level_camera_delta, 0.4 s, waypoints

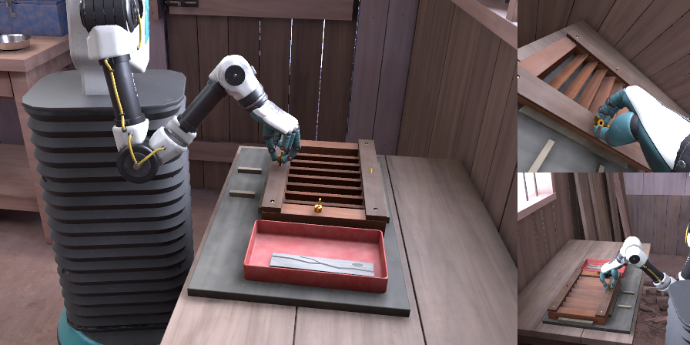R 56 507 1070, 0 100 0, 99 0 -13, 7, tips 16 35 125, 24 57 125, 7 57 125, -10 43 56, -22 42 51. Base. Camera 603, 1 46 89, 100 -1 0

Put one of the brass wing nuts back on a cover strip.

R500508499500500500493t501509498i499495498m500497499r500500500l500500500 B500500500
